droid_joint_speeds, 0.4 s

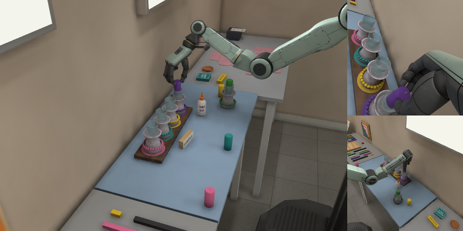R joints 5 44 73 31 -94 -48, 768 51 1016, -1 1 -100, 63 78 0, 28, tips 19 32 148, 31 79 150, 8 79 150, -13 52 67. Torso joints 681. Base. Camera 151 1353 1699, 38 -77 -52, -90 -44 -1

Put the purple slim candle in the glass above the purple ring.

[0.00, -0.04, -0.07, 0.00, 0.09, -0.05, 0.89, 0.000, 0.000, 0.000, 0.000, 0.000, 0.000, 0.000, 0.000, 0.000, 0.000, 0.000, 0.000, 0.000, 0.000, 0.000, 0.000]
